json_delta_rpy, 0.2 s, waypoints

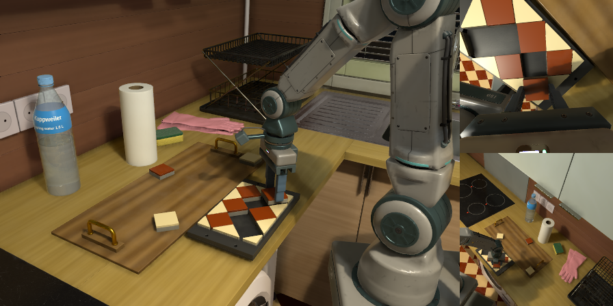R 308 -202 52, 0 0 -100, 40 -92 0, 49. Base. Camera 320 667 559, 10 -90 -43, -99 -12 2

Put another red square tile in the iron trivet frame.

{"arm": {"position": {"x": -0.9, "y": 0.1, "z": -5.9}, "grip": 0.35}, "base": {"forward": 0.2, "left": 0.0, "turn_left": 0.0}}
